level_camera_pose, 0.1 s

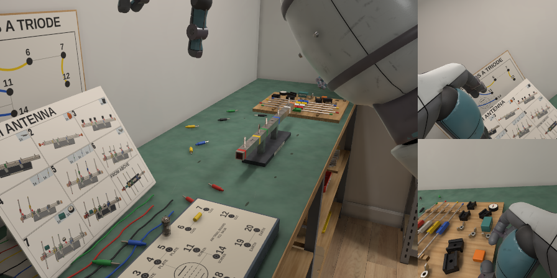R 581 447 1779, -31 78 -54, -88 -2 47, 19, tips 24 31 133, 26 86 135, 8 55 93. L -71 45 607, -34 91 25, 72 42 -54, 119, tips 21 14 152, 30 -130 154, 6 -130 154. Base. Camera 498, 0 37 93, 100 0 0
R645612695469578446412498547019t500500500i500500500m500500500 L482511402466591525572542446119t500500500i500500500m500500500 B500500500

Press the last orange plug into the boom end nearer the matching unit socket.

R645612695470579446412498547019m500500499
